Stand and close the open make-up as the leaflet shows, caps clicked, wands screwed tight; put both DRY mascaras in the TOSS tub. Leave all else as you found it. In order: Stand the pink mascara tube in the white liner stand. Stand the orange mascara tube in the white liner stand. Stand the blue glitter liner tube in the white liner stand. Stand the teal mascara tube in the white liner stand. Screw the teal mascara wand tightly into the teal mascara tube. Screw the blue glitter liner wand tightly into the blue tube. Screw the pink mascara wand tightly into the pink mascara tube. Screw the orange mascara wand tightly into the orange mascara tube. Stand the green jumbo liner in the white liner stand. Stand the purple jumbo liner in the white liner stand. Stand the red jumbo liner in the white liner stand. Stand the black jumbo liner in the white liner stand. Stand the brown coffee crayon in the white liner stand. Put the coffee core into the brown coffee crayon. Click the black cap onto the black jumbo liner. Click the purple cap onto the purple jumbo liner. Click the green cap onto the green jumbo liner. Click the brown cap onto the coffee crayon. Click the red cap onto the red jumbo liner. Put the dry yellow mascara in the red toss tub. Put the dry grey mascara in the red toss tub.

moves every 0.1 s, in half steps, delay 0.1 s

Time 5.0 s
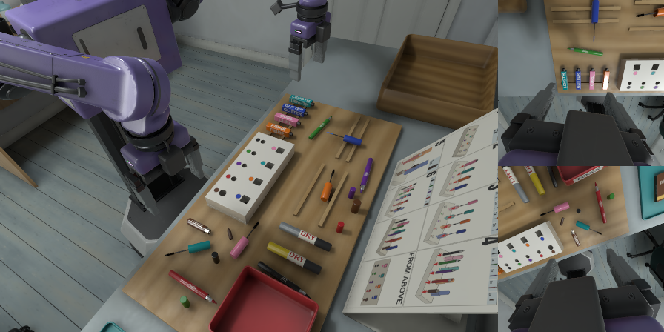C548 R456608334500600500433500425094e376533346 L527607429500600500434500425094e494534504

hold
B505500500
B518500500
B534500500
B547500500
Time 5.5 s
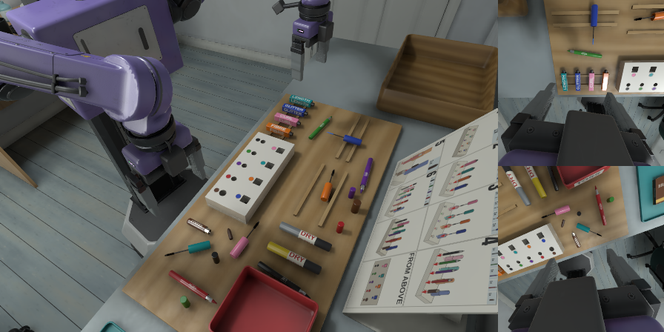C548 R459607332501600499433500425094e378533344 L529606426501600499434500425094e497534502

B552500500
B549500500
B538500500
B522500500
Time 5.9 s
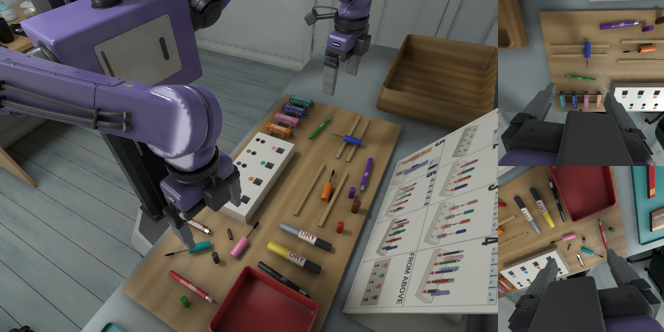C548 R476609316500600500433500425094e393533330 L546608411500600500434500425094e512534488

hold
hold
hold
hold
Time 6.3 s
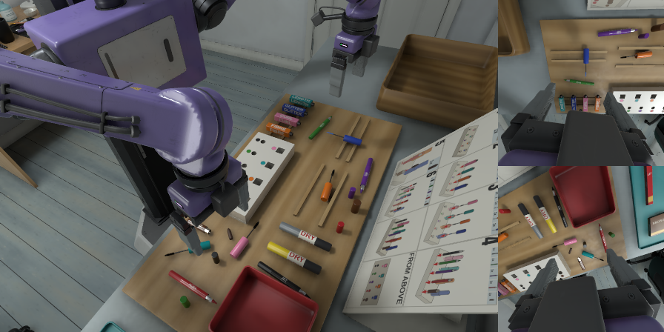C548 R477608315500600500433500425094e397533327 L548607410500600500434500425094e516534485

hold
hold
hold
hold
